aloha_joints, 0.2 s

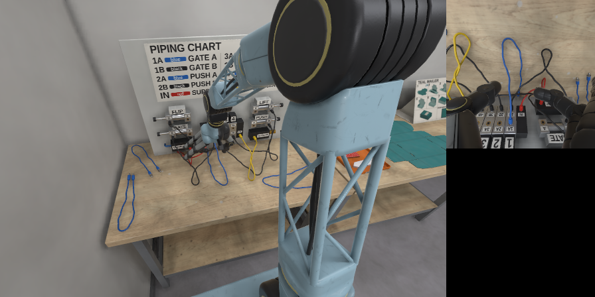R joints 0 11 4 116 -1 39 -81, 655 40 194, 24 2 -97, 7 100 4, 59, tips 0 -49 175, 30 124 157, 0 33 162, -30 121 160. Torso joints 468. Base. Head -16 40. Camera 22 180 750, 74 -21 -64, -28 -96 0
[-0.003, 0.195, 0.070, 2.031, -0.016, 0.677, -1.414, 0.39, 0.000, -0.049, 0.175, 0.030, 0.124, 0.157, 0.000, 0.033, 0.162, -0.030, 0.121, 0.160, 0.468, 0.000, 0.000, 0.000, -0.281, 0.698]

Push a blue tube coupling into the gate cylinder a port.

[0.018, 0.256, 0.075, 2.060, 0.004, 0.628, -1.443, 0.27, 0.000, -0.038, 0.160, 0.030, 0.124, 0.157, 0.000, 0.024, 0.161, -0.030, 0.124, 0.157, 0.468, 0.000, 0.000, 0.000, -0.281, 0.698]
